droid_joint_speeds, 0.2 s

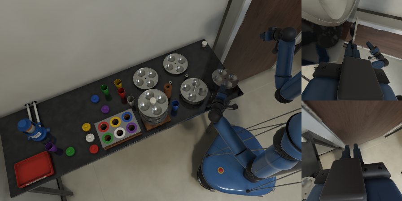R joints 46 -4 143 0 -99 -4, 354 -498 161, 45 -46 -76, -67 -74 5, 14. L joints -22 -12 111 65 -59 21, 389 -98 70, 23 -93 -27, 7 -26 96, 5. Torso joints 678. Base. Camera 333 639 1234, 27 -33 -90, -81 -59 -3

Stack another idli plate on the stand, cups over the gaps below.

[0.00, 0.00, 0.00, 0.00, 0.00, 0.00, 0.85, 0.09, -0.03, 0.02, 0.62, 0.08, -0.39, 1.00, 0.000, 0.000, 0.000, 0.00]
